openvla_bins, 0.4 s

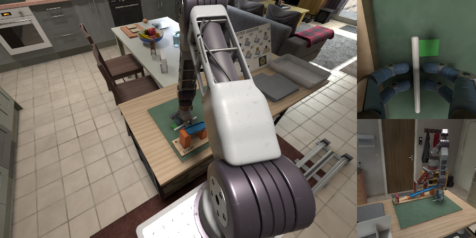R 30 37 933, -1 65 76, -58 -62 53, 24, tips 18 -20 131, 18 20 130, -18 20 130, -18 -20 131. Base. Head -31 49. Camera 744, 0 -65 -76

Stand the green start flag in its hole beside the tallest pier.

128 129 129 128 128 128 48 128 128 128 128 128 128 128 128 128 128 128 128 128 128 128 128 128
